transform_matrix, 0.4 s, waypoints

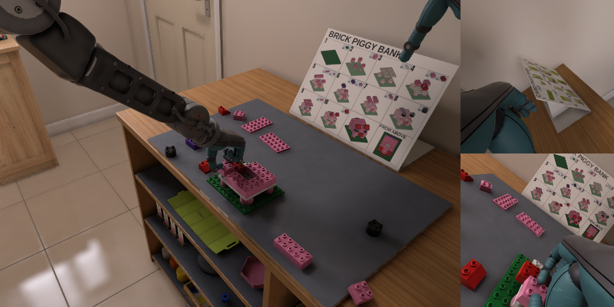R 102 -173 70, -1 4 -100, -3 100 4, 8, tips 18 31 107, 18 62 108, 6 45 63, -10 42 56. L 459 -29 406, 0 0 -100, -100 0 0, 96, tips 15 12 123, 21 -106 124, 4 -106 125, -13 -107 122. Base. Camera 680 -590 614, -66 49 -58, 60 80 -1
right matrix: -0.999 -0.030 -0.010 0.102 -0.031 0.999 0.038 -0.173 0.009 0.038 -0.999 0.070; gripper: 0.008; thumb: 0.018 0.031 0.107; index: 0.018 0.062 0.108; middle: 0.006 0.045 0.063; ring: -0.010 0.042 0.056
left matrix: 0.000 -1.000 0.000 0.459 -1.000 0.000 0.000 -0.029 0.000 0.000 -1.000 0.406; gripper: 0.096; thumb: 0.015 0.012 0.123; index: 0.021 -0.106 0.124; middle: 0.004 -0.106 0.125; ring: -0.013 -0.107 0.122
base: 0.000 0.000 0.000

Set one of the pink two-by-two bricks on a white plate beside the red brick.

right matrix: -1.000 -0.030 -0.009 0.103 -0.030 0.999 0.038 -0.173 0.008 0.038 -0.999 0.062; gripper: 0.000; thumb: 0.018 0.034 0.105; index: 0.019 0.057 0.106; ring: -0.010 0.042 0.057
left matrix: 0.000 -1.000 -0.001 0.459 -1.000 0.000 0.000 -0.029 0.000 0.001 -1.000 0.406
